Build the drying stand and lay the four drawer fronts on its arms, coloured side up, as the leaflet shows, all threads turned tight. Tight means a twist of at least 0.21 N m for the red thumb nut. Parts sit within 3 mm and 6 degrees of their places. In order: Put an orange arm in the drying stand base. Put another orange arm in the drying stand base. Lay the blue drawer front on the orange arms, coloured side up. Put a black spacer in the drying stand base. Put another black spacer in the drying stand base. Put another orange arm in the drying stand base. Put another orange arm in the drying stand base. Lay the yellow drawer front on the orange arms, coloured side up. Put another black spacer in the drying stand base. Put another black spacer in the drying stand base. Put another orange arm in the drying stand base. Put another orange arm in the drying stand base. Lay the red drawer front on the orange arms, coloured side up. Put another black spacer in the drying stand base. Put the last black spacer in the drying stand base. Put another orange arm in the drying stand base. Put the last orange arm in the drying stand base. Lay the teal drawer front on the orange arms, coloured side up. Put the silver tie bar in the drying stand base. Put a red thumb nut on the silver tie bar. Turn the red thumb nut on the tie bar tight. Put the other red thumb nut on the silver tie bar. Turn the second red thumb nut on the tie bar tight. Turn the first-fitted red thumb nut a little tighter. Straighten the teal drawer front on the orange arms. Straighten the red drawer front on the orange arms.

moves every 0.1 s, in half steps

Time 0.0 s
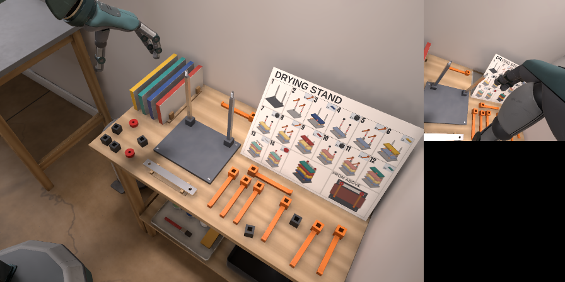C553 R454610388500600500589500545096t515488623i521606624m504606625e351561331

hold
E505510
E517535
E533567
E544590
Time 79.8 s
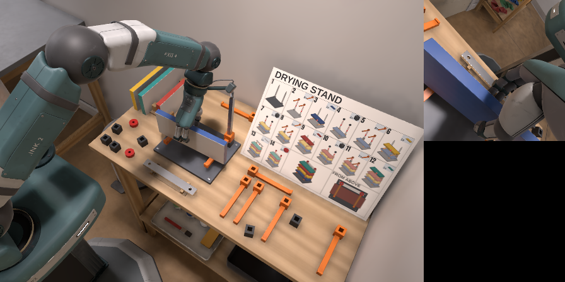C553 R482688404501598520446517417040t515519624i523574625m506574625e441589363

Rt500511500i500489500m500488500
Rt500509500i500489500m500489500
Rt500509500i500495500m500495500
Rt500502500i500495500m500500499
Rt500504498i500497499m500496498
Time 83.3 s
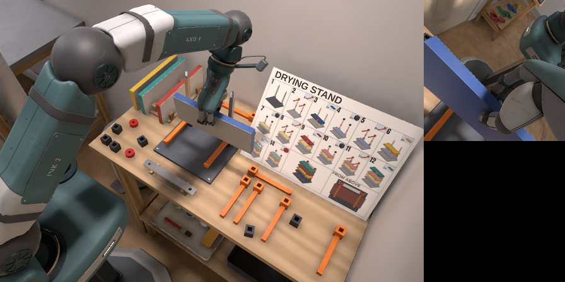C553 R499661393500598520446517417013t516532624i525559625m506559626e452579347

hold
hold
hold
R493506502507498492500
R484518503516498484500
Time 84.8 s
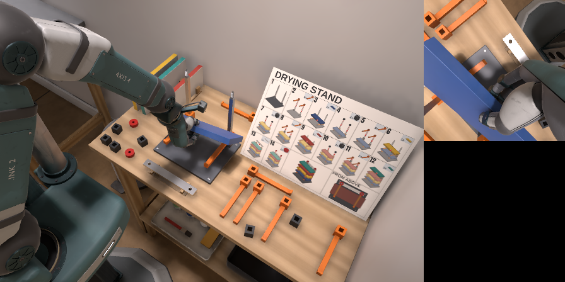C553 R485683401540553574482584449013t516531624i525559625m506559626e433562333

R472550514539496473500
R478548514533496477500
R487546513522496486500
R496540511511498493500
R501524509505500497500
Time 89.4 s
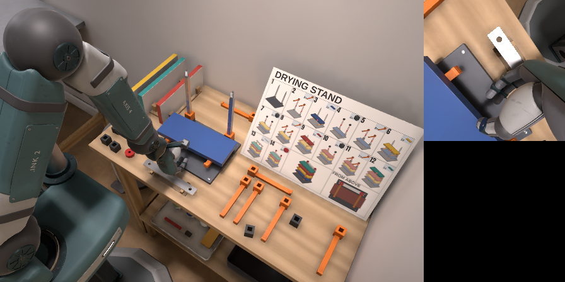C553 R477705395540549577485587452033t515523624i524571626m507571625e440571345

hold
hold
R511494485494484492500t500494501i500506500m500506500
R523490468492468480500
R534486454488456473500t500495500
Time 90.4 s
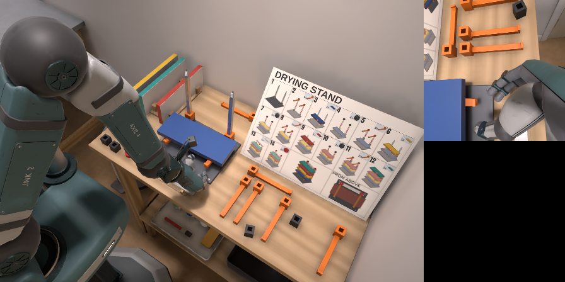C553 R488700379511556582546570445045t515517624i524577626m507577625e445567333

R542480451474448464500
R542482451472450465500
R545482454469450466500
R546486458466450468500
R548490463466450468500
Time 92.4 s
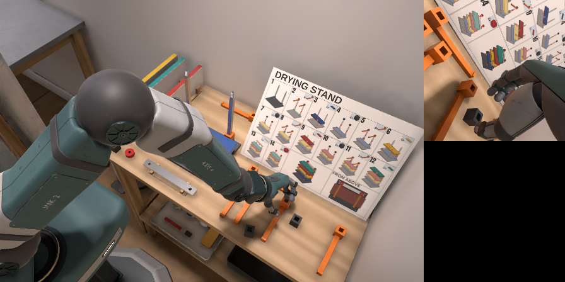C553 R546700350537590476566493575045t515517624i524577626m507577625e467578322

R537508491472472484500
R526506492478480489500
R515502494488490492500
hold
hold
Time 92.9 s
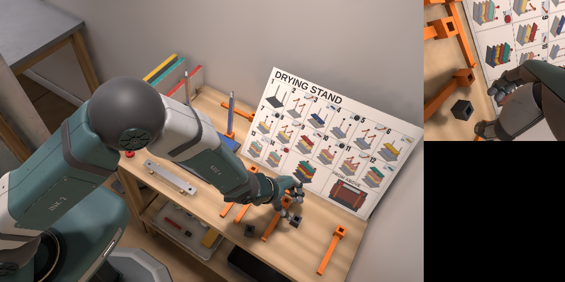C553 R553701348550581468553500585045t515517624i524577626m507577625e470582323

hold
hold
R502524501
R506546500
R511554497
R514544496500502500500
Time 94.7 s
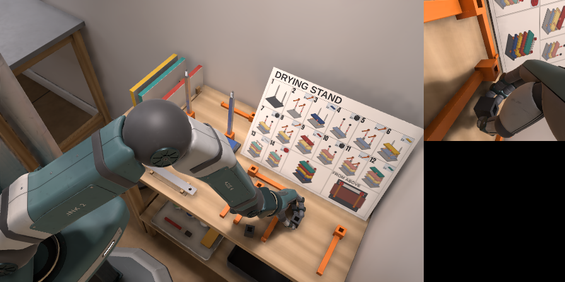C553 R557716346549581467555501583025t515526624i524565626m507567626e478593324

Rt500503500m500494500
Rt502509497i499493498m499495498
Rt503520493i498487496m499490495
Rt503526490i498485495m499488494
R500498500t503524491i498486495m500490495
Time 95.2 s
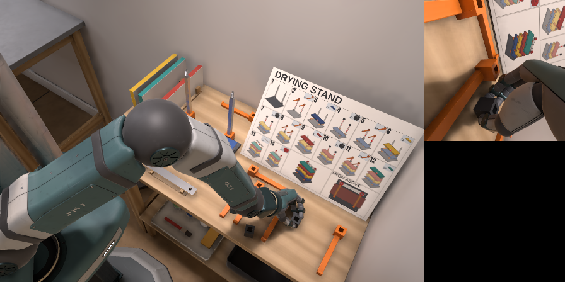C553 R557716346549581467555501583020t515529624i524563626m506563625e478593324

R500490500t502525491i498485495m500488495
R500480500
R500472500
R501466498t503523492i498486495m498489496
R504454499t503522493i498487496
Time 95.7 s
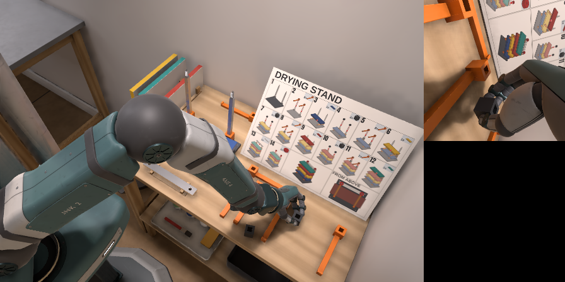C553 R557710346549581467555501583019t514529624i524562626m507563625e476589323

R512444502t503521493i498488496m499490496
R527430507
R544420513502502501500t503520494
R558414517t503519494m499491496
R562410516i498489496
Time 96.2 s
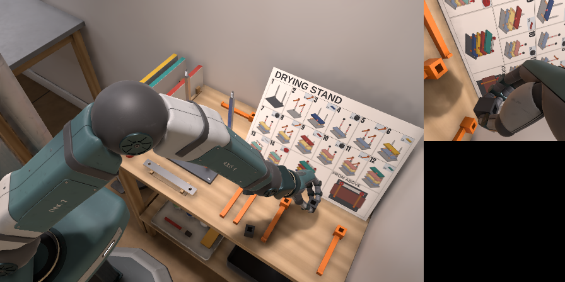C553 R566692348548581467556500583019t515528624i524562626m506563625e471582321

R564408517m500491497
R564408517
R564408517501500498500
R564408517
R563408519
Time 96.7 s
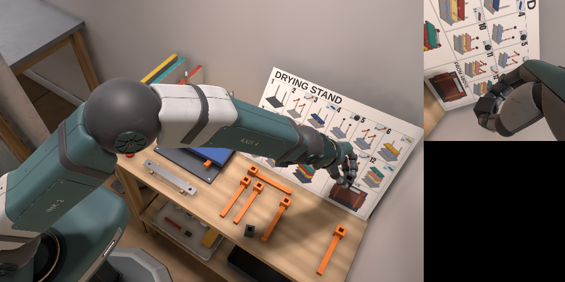C553 R582668353548581467556500583020t515528624i524563626m507563625e470581321

R563412519
R559418518
R551426513
R540440511
R531456508
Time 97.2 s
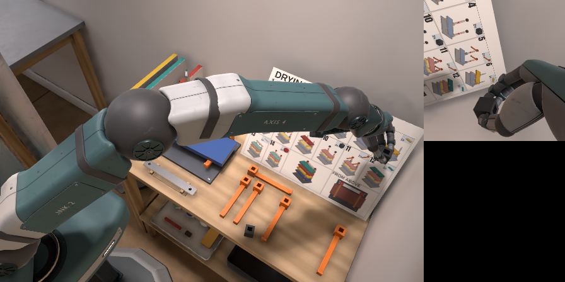C553 R596648357548581467556500583019t515528624i524563626m507563625e475587322

R517476506
hold
hold
hold
hold
B495500500
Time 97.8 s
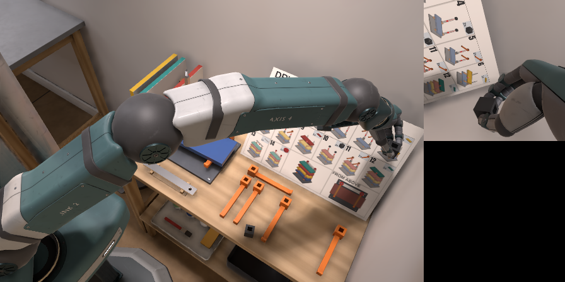C553 R598645358549581467556500583019t515528624i524563626m507563625e476589323

B486500500
B476500500
R496496501500500500500 B466500500
B457500500
B449500500
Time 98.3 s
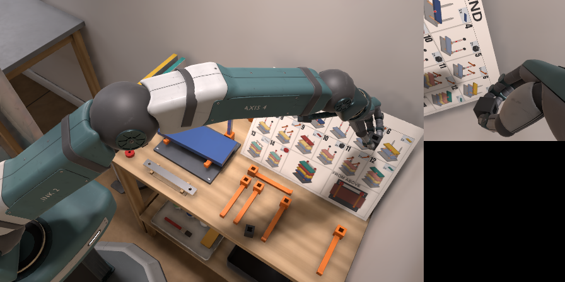C553 R590646364548581467556500583019t515528624i524563626m507563625e465589330

B442500500
B437500501
B432500501
B429500501
B427500500
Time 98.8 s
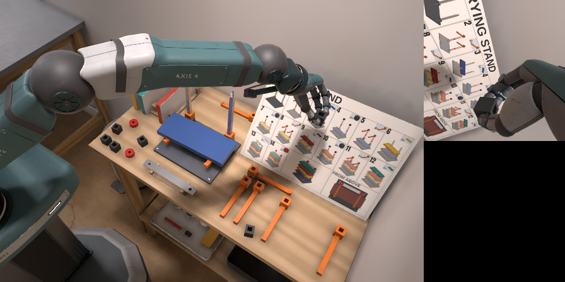C553 R560645383548581467556500583019t515528624i524563626m507563625e437589348

B427500500
B429500500
B432500500
B436500500
B442500500
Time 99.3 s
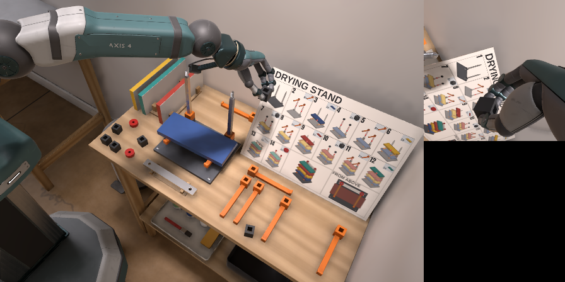C553 R529645403549581467556500583019t515528624i524563626m507563625e407589368

B449500500
B457500500
B465500501
B475500501
B485500500
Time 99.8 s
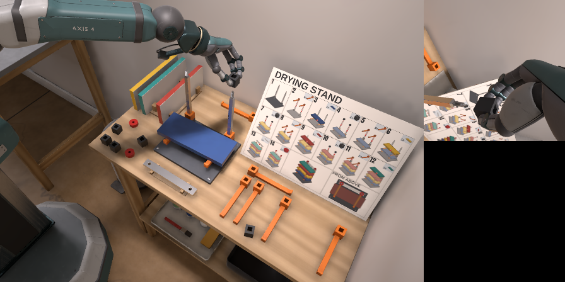C553 R511645415549581467556500583019t515528624i524563626m507563625e389589379

hold
hold
hold
hold
hold
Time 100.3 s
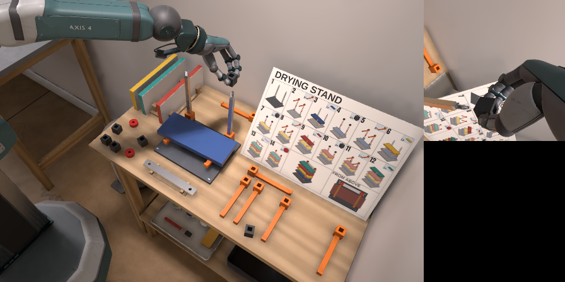C553 R510645415549581467556500583019t515528624i524563626m507563625e388589380

R500500500
hold
hold
R506512496501502498500
R511524493503502497500
R508528494
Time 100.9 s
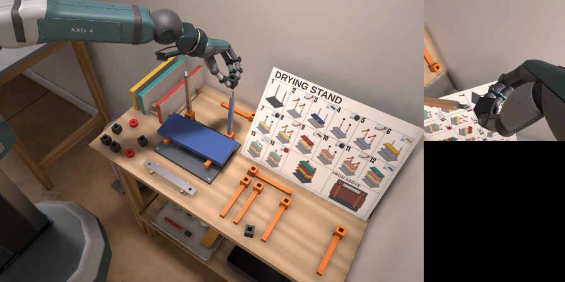C553 R512648415549581467557499582019t515528624i524563626m507563625e389590380

R503524499
R500522500
R500524500500500500500
R500524500
R498526499
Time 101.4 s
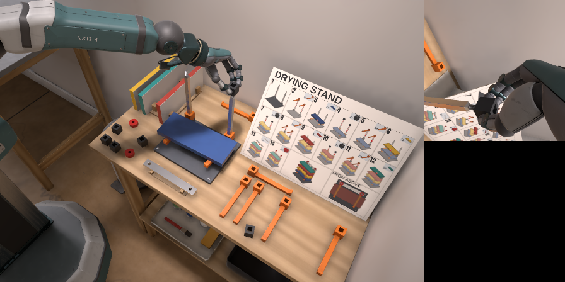C553 R512654415549581467557498582019t515528624i524563626m507563625e390591380

R498528499
R500530500
R500532500
R500534500
R500544500
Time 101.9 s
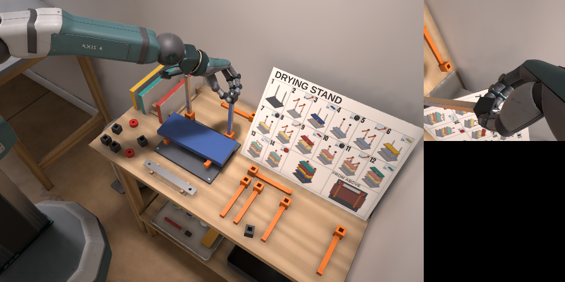C553 R512661415549581467557498582019t515528624i524563626m507563625e391594380

R500558500
R500572500
R498582499
R498586499
R500586500
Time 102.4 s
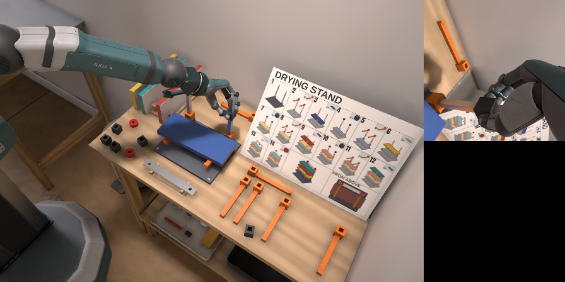C553 R512679415549581467557498582019t515528624i524563626m507563625e395601382

R500576500
R500562500
R500546500
R500534500
R498526499
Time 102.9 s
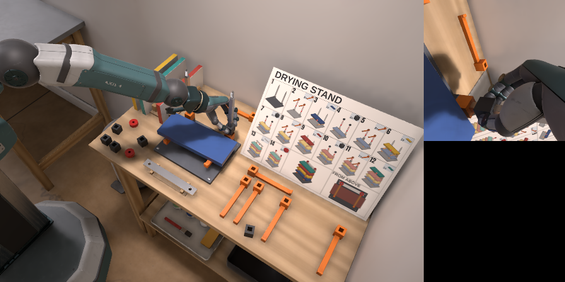C553 R512696414549581467557498582019t515528624i524563626m507563625e398610383

R498518499
R500512500
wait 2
Rt502514496i499492498m499493497
Rt501505499i499497499m500498499
Rt500499500i500501500m500501500
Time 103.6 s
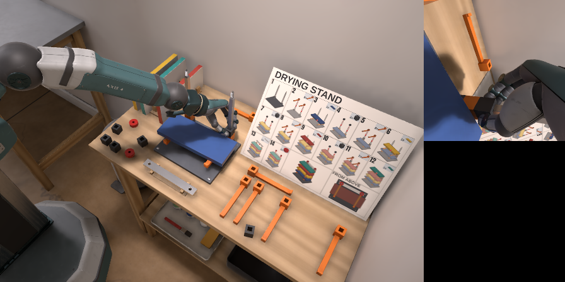C553 R512699415549581467557498582020t515528624i524563626m507563625e399612383

Rt500497500i500503500m500503500
Rt500496500i500505500m500505500
R500500500t500488500i500515500m500514500
Rt500491500i500512500m500511500
Rt500495500i500507500
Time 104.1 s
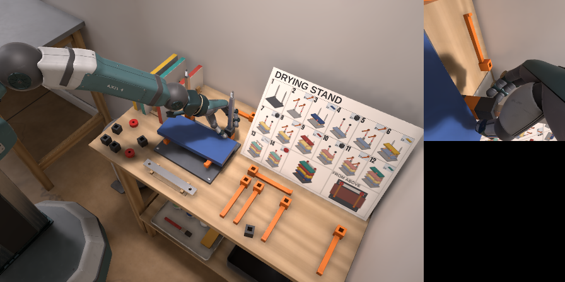C553 R512699415549581467557498582044t515517624i524576626m507576626e399612383

Rm499501500
hold
R498496499
R492488504i500499500
R484476509500498500500
R477468513
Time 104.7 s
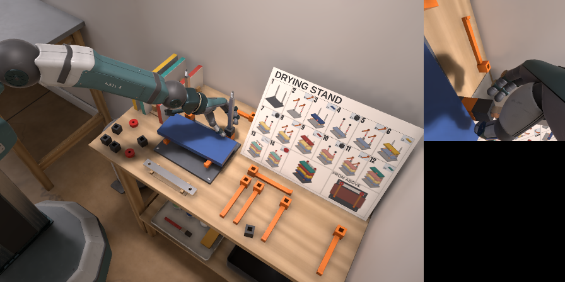C553 R511697415550581468557498582045t515517624i524577626m506577625e398609383

R471464511500496500500
R456470506
R441476499501498503500
R425486492
R413494483501500504500
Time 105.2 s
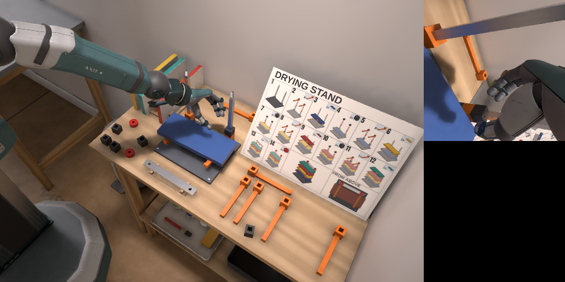C553 R498690416550581469555498584045t515517624i524577626m506577626e391594383

R402500478503500505500
R396502476503502505500
R392506476503500505500
R390512476500500506500
R388516475502500507500
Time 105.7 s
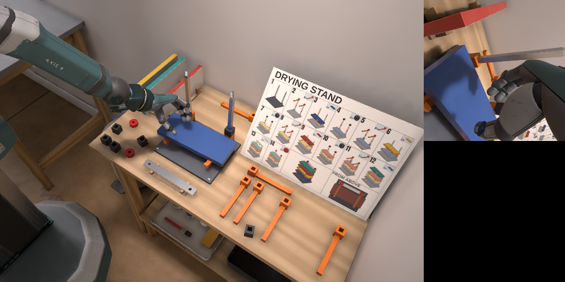C553 R474690412548583471555498583045t515517624i524577626m506577626e379579380

R388520475
R390524476503500505500
R392528476500500506500
R396528476500498506500
R404526478501498504500
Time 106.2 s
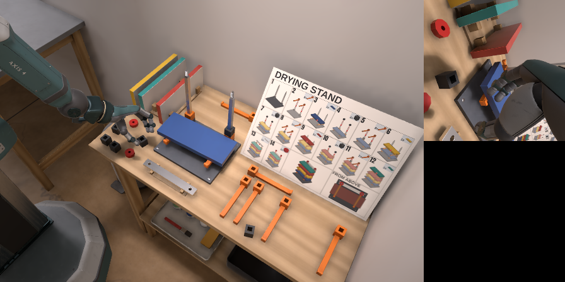C553 R442697405544585472555499584045t515517624i524577626m506577626e371571379

R417524483
R435520487501500504500
R463512492
R487504496
R498500499500500500500
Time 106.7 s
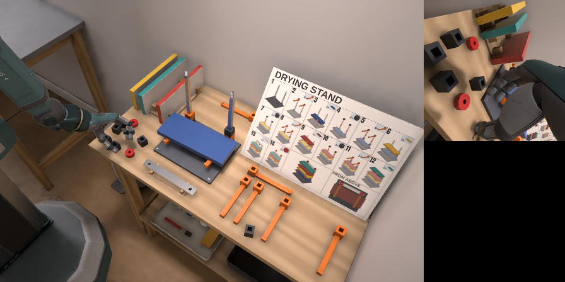C553 R428701402542587473554500584045t515517624i524577626m506577626e369570379

R500500500
hold
B499500500
B490500500
B476500500
B463500500
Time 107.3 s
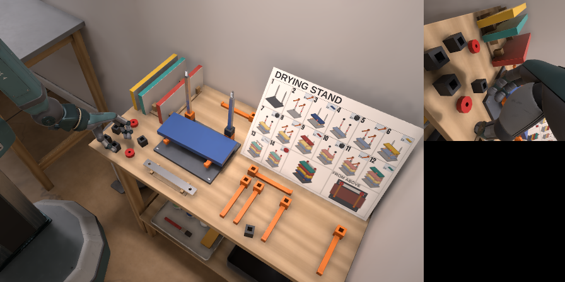C553 R425701404542587473554500584045t515517624i524577626m506577626e365570381

B459500500
B467500500
B483500500
hold
hold
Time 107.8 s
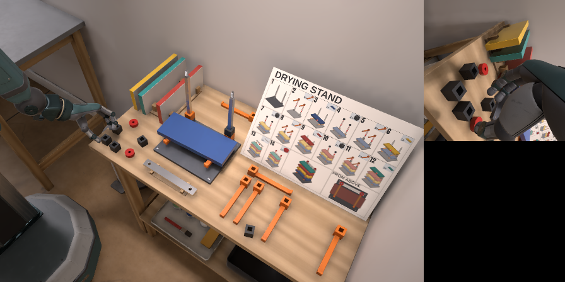C553 R414701412542586473554500584045t515517624i524577626m506577626e354570389

hold
hold
hold
hold
R501524503
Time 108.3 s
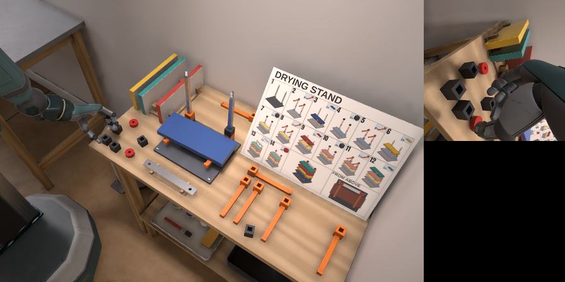C553 R414701411542587473554500584045t515517624i524577626m506577626e354570389

R505546504
R510554501
R511546497
R508534494501502498500
R508526494
